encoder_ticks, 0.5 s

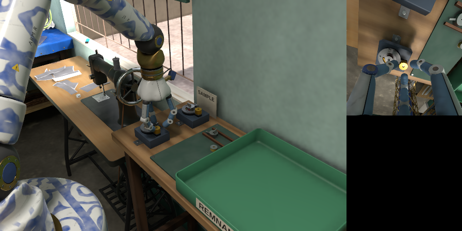R joints -38 43 -22 95 20 46 113, 519 193 70, 0 0 -100, -26 -97 0, 30, tips 0 -24 146, 20 12 147, -20 12 146. Torso joints 518. Base. Camera 47 -451 588, 54 65 -53, 75 -66 -5
1612,2535,1803,3130,2275,2573,3332,30,0,-24,146,20,12,147,-20,12,146,518,0,0,2048

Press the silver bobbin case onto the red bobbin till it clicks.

1784,2576,1915,2994,2169,2635,2862,31,0,-23,146,20,12,147,-20,12,146,518,0,0,2048
